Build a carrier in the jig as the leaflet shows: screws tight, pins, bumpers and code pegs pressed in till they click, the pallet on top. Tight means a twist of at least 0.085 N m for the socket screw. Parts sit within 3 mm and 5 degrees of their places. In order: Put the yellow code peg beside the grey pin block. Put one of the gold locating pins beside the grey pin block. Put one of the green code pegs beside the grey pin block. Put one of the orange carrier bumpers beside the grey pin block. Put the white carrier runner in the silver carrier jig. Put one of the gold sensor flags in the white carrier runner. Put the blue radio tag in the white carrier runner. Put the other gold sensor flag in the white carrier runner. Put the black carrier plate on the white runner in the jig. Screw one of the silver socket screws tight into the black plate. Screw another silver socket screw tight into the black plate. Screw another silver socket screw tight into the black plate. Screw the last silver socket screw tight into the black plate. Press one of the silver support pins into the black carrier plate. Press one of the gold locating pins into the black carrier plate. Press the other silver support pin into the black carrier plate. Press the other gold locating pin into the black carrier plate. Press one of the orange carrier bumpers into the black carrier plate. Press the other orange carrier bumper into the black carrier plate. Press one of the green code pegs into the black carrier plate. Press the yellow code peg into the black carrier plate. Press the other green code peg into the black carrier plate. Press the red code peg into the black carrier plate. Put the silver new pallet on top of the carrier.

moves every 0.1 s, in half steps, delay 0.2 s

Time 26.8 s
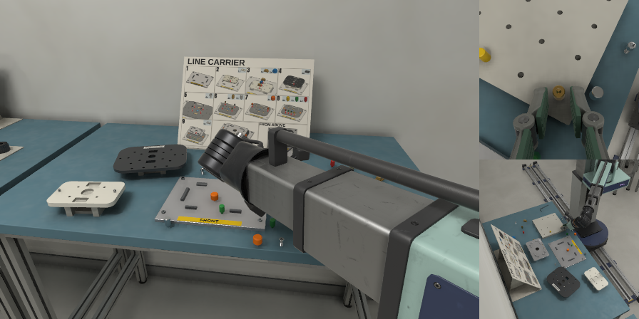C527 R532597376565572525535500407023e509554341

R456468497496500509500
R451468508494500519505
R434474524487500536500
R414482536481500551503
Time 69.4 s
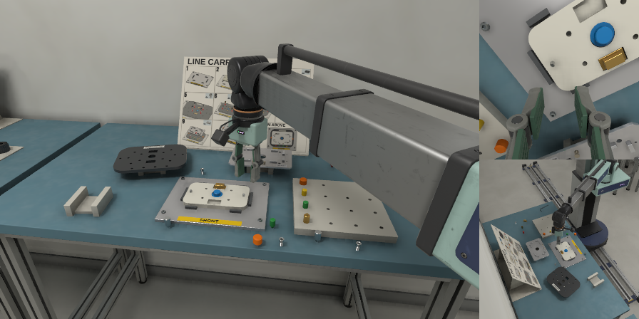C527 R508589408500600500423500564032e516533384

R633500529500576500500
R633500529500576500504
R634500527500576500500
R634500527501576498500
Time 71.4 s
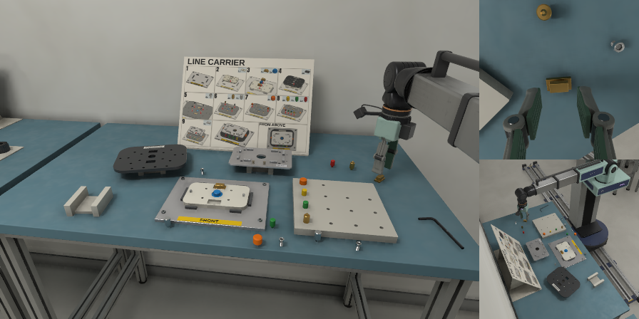C527 R595595426500600500578500562037e593539401

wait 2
R501512498500494500500
R501524498500488500500
R501532498
R500530500
R500520500
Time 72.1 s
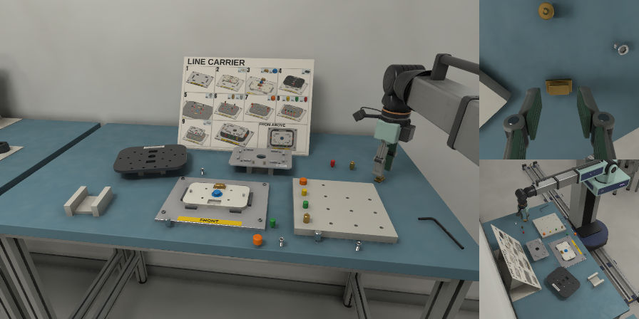C527 R595598426500600500576500565037e593540401

hold
hold
hold
R500500500500500500474
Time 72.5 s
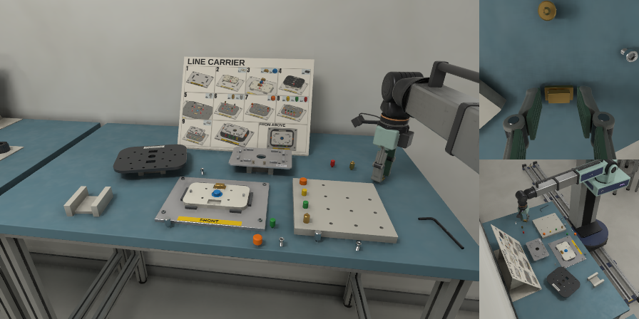C527 R595601426500600500575500567037e593543401

hold
hold
hold
hold
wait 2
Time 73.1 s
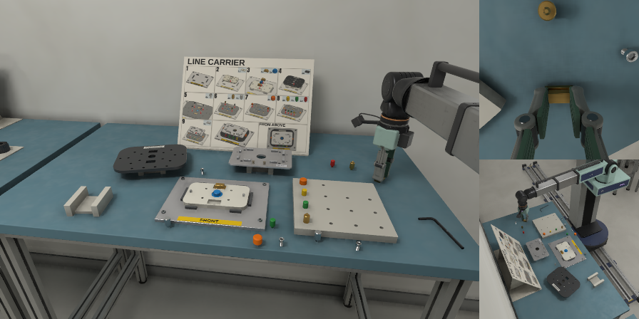C527 R595601426500600500575500567021e593543401

hold
R498480499
R493460497500502500500
R473440493500510500500
R448434485500516500500
R414444477500522500500
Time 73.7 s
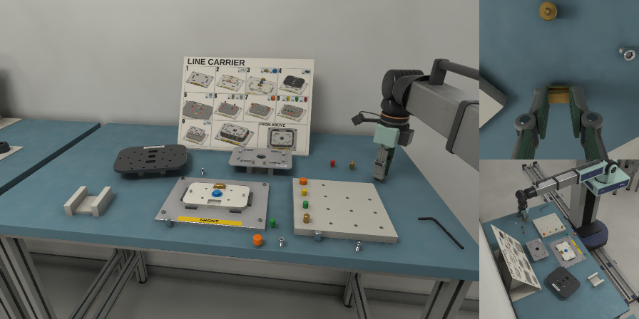C527 R595598426500600500575500566021e593541401

R389460469500526500500
R374478465500530500500
R368492463500530500500
R366498462500530500500
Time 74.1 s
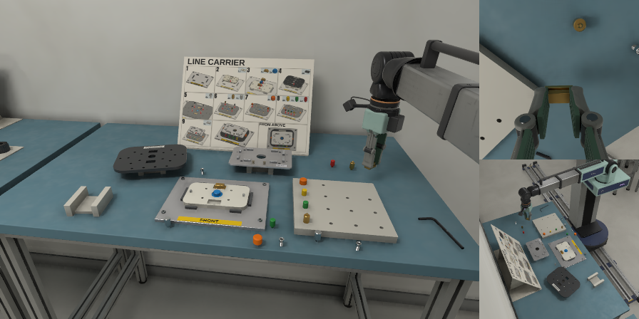C527 R583589422500600500582500558021e583533397

R365500461500530500500
R364500463502530501500
R366500464501530503500
R366500464499528502500
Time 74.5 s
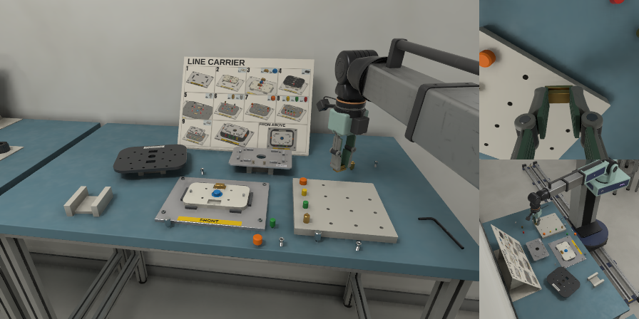C527 R561588416501600500591499542021e563532391

R366500464499528502500
R364500463500528500500
R366500462500530500500
R366500462499530502500
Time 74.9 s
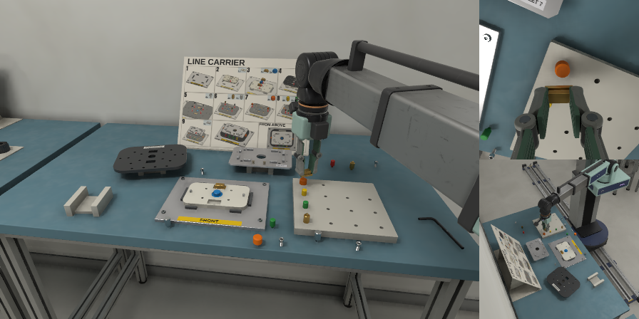C527 R538588410501600500596499527021e544532386

R366500462499530502500
R366500464499530502500
R366502464500530500500
R372510464500528500500
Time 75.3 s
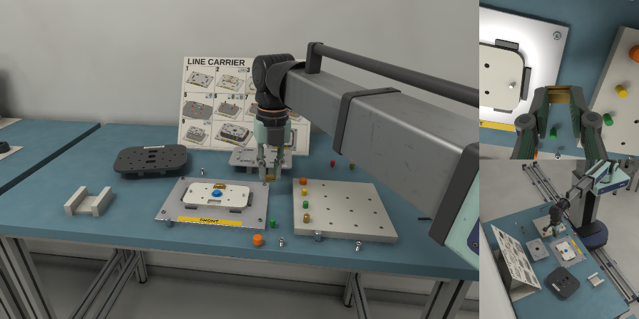C527 R516588404501600500600499509021e524532380

R384518467500526500500
R411526474501520503500
R440530484501516503500
R469524491
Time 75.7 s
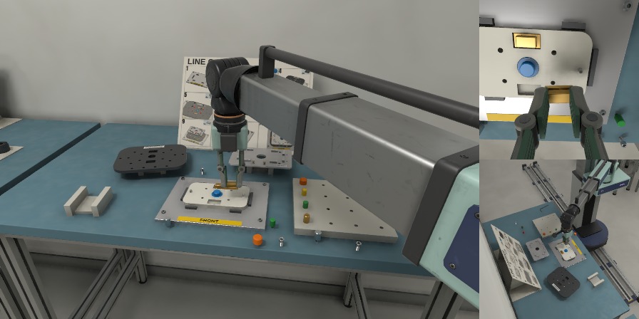C527 R494589398501600500600499493021e505533376

R488514497
hold
hold
R500500500
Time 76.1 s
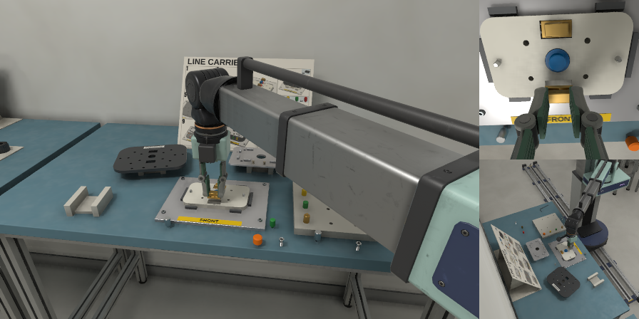C527 R486593396500600500599500486021e499537374

hold
R500504500
R500512500
R500518500
R500520500
R498518499
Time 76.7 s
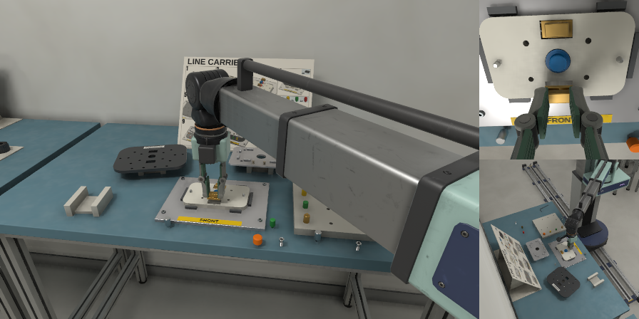C527 R486594396500600500599500486021e499538374

R501516498
R501514498
R501514498498500499500
hold
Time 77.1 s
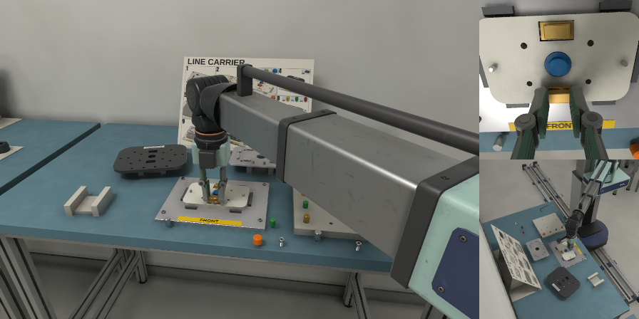C527 R486596396500600501599500486021e499540374

R500512500
hold
hold
R499504502
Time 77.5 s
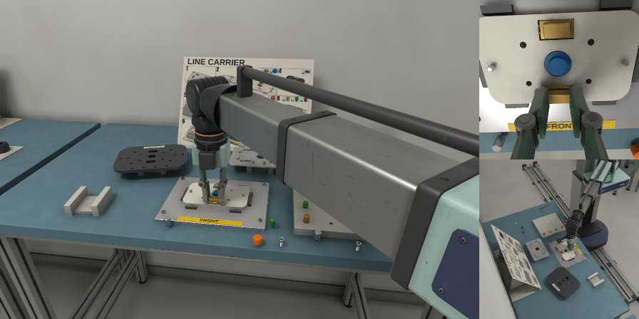C527 R486597395500600501599500486021e499540373

R501498503
R501496503
hold
R500500500
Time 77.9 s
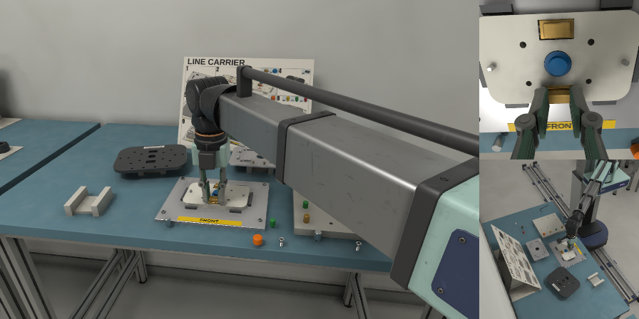C527 R486597395500600500599500486021e499540374

R500506500
R500510500
R500510500
hold
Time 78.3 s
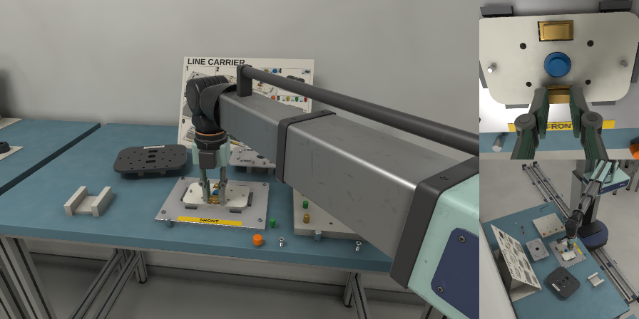C527 R486597396500600500599500486021e499540374

hold
R500504500
R500500500
R497500501
R497502501
R498502499
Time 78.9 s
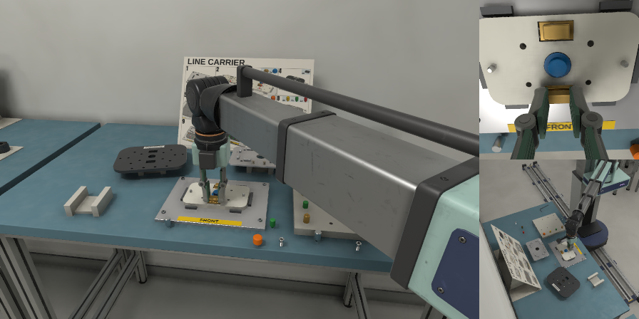C527 R486597396500600500599500486021e499540374

hold
R501502498
hold
R503502499
R502502501
hold
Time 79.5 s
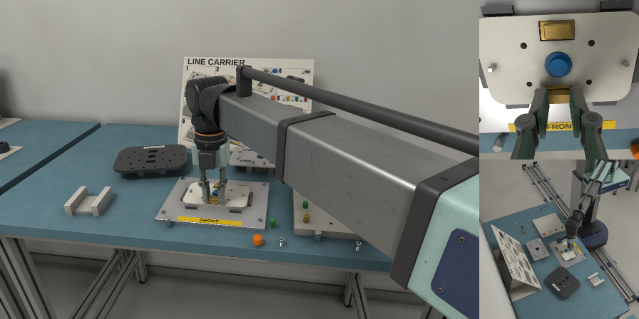C527 R486597395500600500599500486021e499540374

R501502503
R500502504
R498502504
hold
R497502501
hold
R500504500
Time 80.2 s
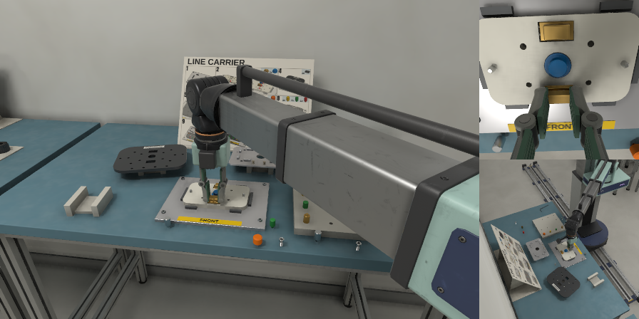C527 R486597396500600500599500486021e499540374

R500506500
R500510500
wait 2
R500504500
R500500500
hold
R497502501
R498502499
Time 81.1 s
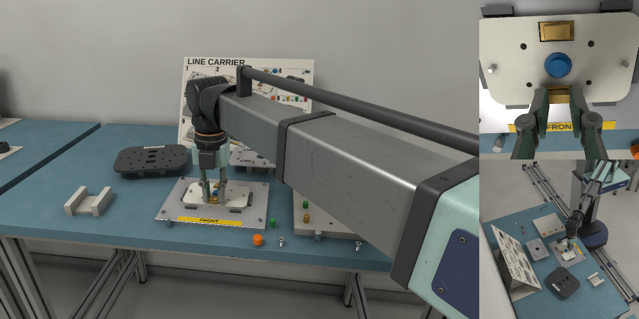C527 R486597396500600500599500486021e499540374

hold
R499502497
hold
R501502498
R503502499
hold
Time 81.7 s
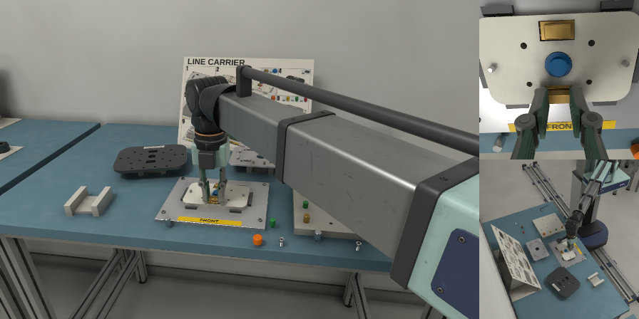C527 R486597395500600500599500486021e499540374

R504502502
hold
R503502503
R500502504
hold
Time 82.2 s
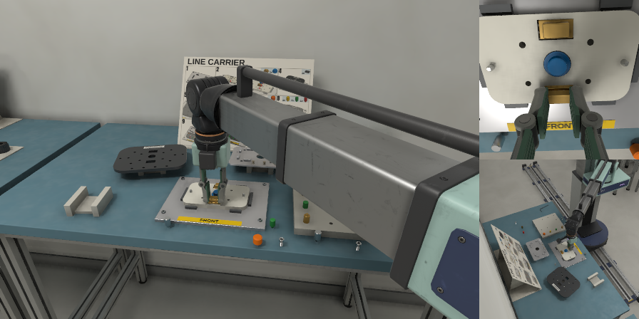C527 R486597395500600500599500486021e499540374

R498502504
R498502504
R497502503
hold
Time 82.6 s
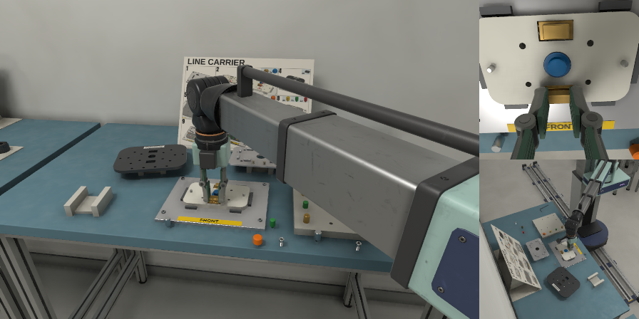C527 R486597396500600500599500486021e499540374

R496502500
hold
R498504499
R501504498
R501506498
R501510498
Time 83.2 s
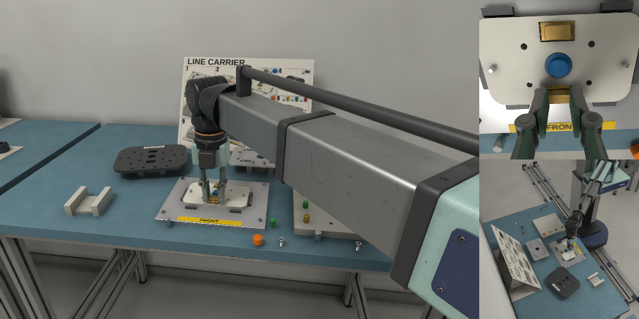C527 R486597396500600500599500486021e499540374

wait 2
R500504500
R500500500
hold
R497502501
